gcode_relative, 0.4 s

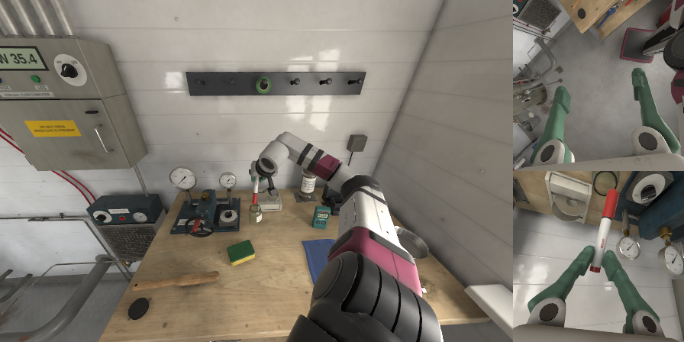R 487 -491 1149, 57 -32 -75, 62 78 13, 14. L 259 300 1401, 24 -27 -93, -91 -41 -11, 100. Head -48 31. Camera 110 -67 1522, 57 -64 -51, -74 -67 0

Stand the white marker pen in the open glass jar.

T1 G91 G1 X15.2 Y-2.7 Z-12.7 A-9.1 B-0.7 C7.2 S6.0
